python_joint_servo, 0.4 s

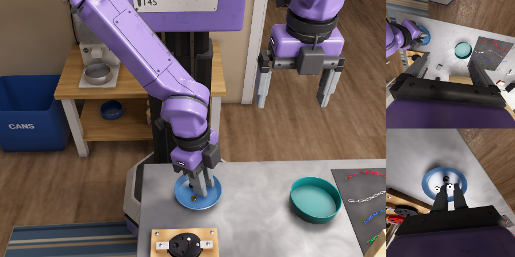R joints 119 -7 39 88 -38 -39 18, 494 52 21, 12 17 -98, -82 58 0, 19. L joints 157 19 23 102 -6 -77 50, 488 193 251, 0 0 -100, 0 100 0, 94. Torso joints 775. Camera 951 13 642, -71 3 -70, 3 100 0
right.servo_j([2.071, -0.116, 0.672, 1.543, -0.660, -0.672, 0.323])
right.gripper.move(0.019)
left.servo_j([2.743, 0.326, 0.397, 1.779, -0.105, -1.344, 0.865])
left.gripper.move(0.094)
torso.move(0.775)

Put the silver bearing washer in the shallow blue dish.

right.servo_j([2.182, -0.056, 0.725, 1.608, -0.594, -0.755, 0.324])
right.gripper.move(0.050)
left.servo_j([2.745, 0.326, 0.397, 1.780, -0.105, -1.344, 0.866])
